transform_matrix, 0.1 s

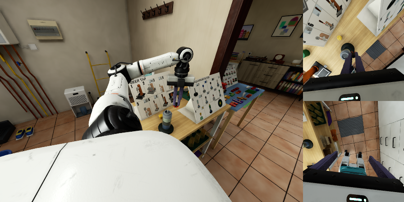R 370 41 374, 0 0 -100, 0 -100 0, 128. L 347 531 199, 1 1 -100, 94 -35 0, 13. Base. Head 77 32. Camera 91 87 524, 20 82 -54, 97 -23 0
right matrix: 1.000 0.000 -0.001 0.370 0.000 -1.000 0.000 0.041 -0.001 0.000 -1.000 0.374; gripper: 0.128
left matrix: 0.347 0.938 0.006 0.347 0.938 -0.347 0.012 0.531 0.013 0.002 -1.000 0.199; gripper: 0.013
base: 0.000 0.000 0.000
head: 1.336 0.564

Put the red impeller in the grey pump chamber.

right matrix: 1.000 0.000 0.001 0.370 0.000 -1.000 0.000 0.041 0.001 0.000 -1.000 0.374
left matrix: 0.345 0.939 0.003 0.310 0.939 -0.345 0.002 0.531 0.003 0.002 -1.000 0.207; gripper: 0.009
